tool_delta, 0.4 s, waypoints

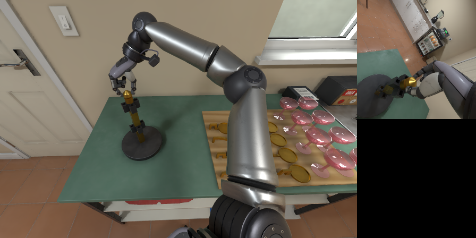R -174 278 390, 0 100 0, -94 0 -33, 14, tips 12 20 105, 13 56 106, 5 37 64, -8 34 56. Base. Head -37 46. Camera 576, 0 72 69, 100 0 0

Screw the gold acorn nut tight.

R501500500500500500503t489499500i510501500m500500499r500500500 B500500500
